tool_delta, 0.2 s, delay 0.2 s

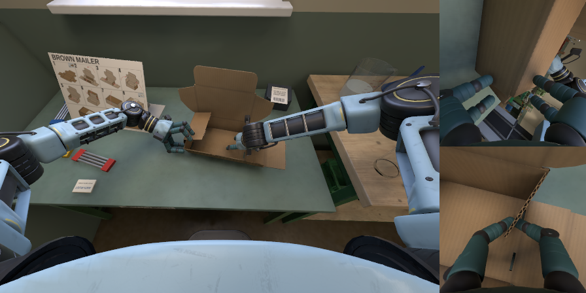R 103 563 378, 0 88 47, 100 -1 3, 0, tips 22 -4 130, 19 9 131, -19 68 128, -19 -67 125. L -120 508 342, 84 50 -21, 54 -82 19, 57, tips 19 37 119, 19 -37 119, -19 -37 119, -19 37 119. Base. Head 0 57. Camera 583, 0 84 54, 100 0 0

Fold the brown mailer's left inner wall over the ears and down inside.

R494501511502501500500t497523484i500461469m500496502r500502500 L507499502489523489499t500499499i500500501m500500500r500501501 B500500500 E500500
